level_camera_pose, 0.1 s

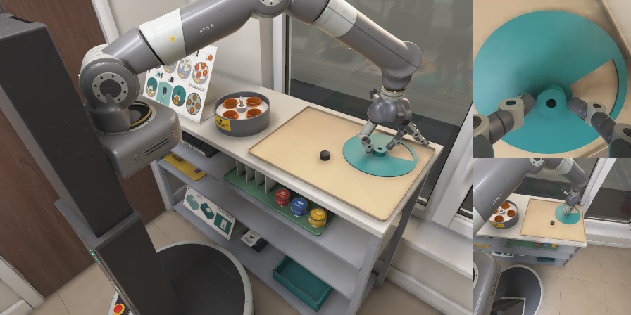R 403 611 762, 4 100 1, 99 -4 10, 43, tips 0 -35 175, 30 124 157, 0 31 177, -30 121 160. Base. Camera 649, -6 63 78, 100 9 0
R601653440504600501599496510043t500500500i500500500m500500500r500500500 B500500500

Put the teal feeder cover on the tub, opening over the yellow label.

R601654440504600501599496511031t500504500m500496499r500503497
